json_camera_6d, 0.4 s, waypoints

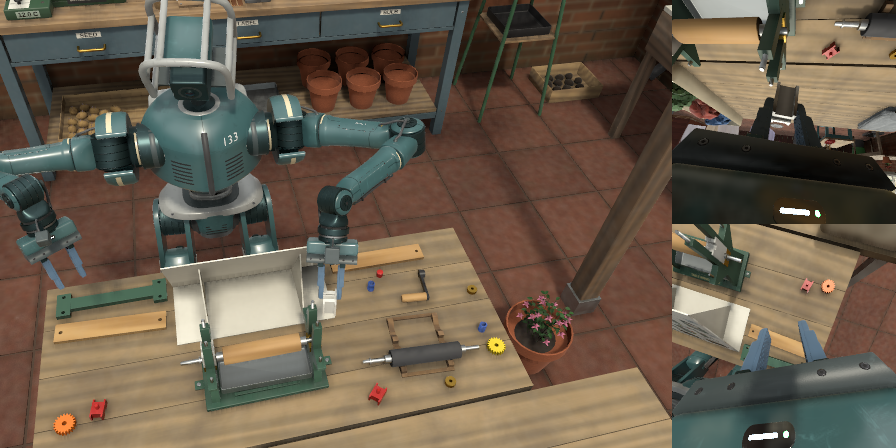R -576 115 1309, 25 85 46, -73 48 -49, 40. L -13 154 1350, -5 98 19, 100 5 1, 29. Base. Camera 1372, 5 -69 -73
{"right": {"position": [-0.576, 0.115, 1.309], "rotation": [0.639, 0.210, -0.740, -0.727, 0.478, -0.493], "gripper": 0.040}, "left": {"position": [-0.013, 0.154, 1.350], "rotation": [-0.001, -0.191, 0.982, 0.999, 0.052, 0.011], "gripper": 0.029}, "base": [0.000, 0.000, 0.000]}

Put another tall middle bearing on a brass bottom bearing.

{"right": {"position": [-0.576, 0.115, 1.309], "rotation": [0.639, 0.210, -0.740, -0.727, 0.478, -0.492], "gripper": 0.040}, "left": {"position": [-0.052, 0.167, 1.363], "rotation": [-0.220, -0.179, 0.959, 0.971, -0.139, 0.197], "gripper": 0.001}, "base": [0.000, 0.000, 0.000]}
